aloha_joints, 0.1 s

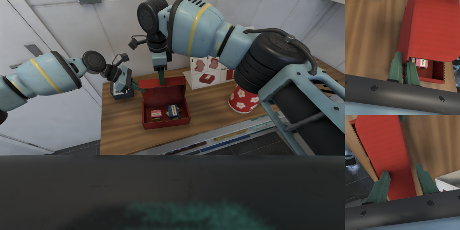R joints 113 -4 -85 56 88 -96 -37, 557 47 229, 1 -2 -100, 99 13 1, 50. L joints 100 46 -89 88 118 -51 -55, 557 142 158, 9 -70 -71, -99 -12 -1, 5. Torso joints 455. Base. Head 0 57. Camera 153 0 557, 54 0 -84, 0 -100 0
[1.741, 0.809, -1.552, 1.544, 2.065, -0.899, -0.964, 0.05, 1.966, -0.071, -1.475, 0.973, 1.531, -1.679, -0.654, 0.45, 0.455, 0.000, 0.000, 0.000, 0.001, 1.001]

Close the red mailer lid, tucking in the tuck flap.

[1.741, 0.807, -1.557, 1.542, 2.058, -0.896, -0.958, 0.04, 1.987, -0.085, -1.460, 0.937, 1.537, -1.697, -0.676, 0.45, 0.455, 0.000, 0.000, 0.000, 0.001, 1.001]
